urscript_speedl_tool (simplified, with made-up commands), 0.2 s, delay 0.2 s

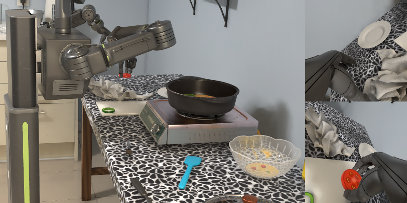R -96 506 2075, 0 100 0, 44 0 90, 43, tips 13 11 104, 20 67 105, 5 67 105, -9 35 48, -18 35 44. L -195 457 2362, 0 100 0, -93 0 -37, 81, tips 13 10 103, 18 -89 104, 3 -90 105, -11 -90 102, -24 -88 86. Base. Camera 682, 1 29 96, 100 -5 0

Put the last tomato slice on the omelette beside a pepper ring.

right: speedl(in_tool([-0.226, 0.024, -0.086, 0.02, -0.02, 0.23]), a=5)
right: rq_move(166)
right: set_thumb([0.000, 0.000, 0.000])
right: set_index([0.000, 0.000, 0.000])
right: set_middle([0.000, 0.000, 0.000])
right: set_ring([0.000, 0.000, 0.000])
right: set_little([0.000, 0.000, 0.000])
left: speedl(in_tool([0.000, 0.000, 0.000, 0.00, 0.00, 0.00]), a=5)
left: rq_move(0)
left: set_thumb([0.000, 0.000, 0.000])
left: set_index([0.000, 0.000, 0.000])
left: set_middle([0.000, 0.000, 0.000])
left: set_ring([0.000, 0.000, 0.000])
left: set_little([0.000, 0.000, 0.000])
set_base([0.000, 0.000, 0.00])
